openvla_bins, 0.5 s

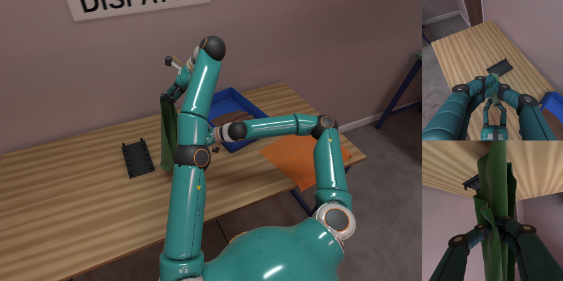R -113 3 1024, -90 15 41, -19 70 -68, 0, tips 0 -8 147, 12 7 147, -12 7 149. L -142 -144 854, -63 44 64, 20 -71 68, 0, tips 0 6 145, 12 -2 146, -12 -3 147. Base. Camera 977, 1 -69 -72

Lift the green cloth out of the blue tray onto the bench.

133 125 128 131 132 122 0 128 128 128 128 128 128 128 128 128 128 128 129 131 129 124 0 128 128 128 128 128 128 128 128 128 128 128 128
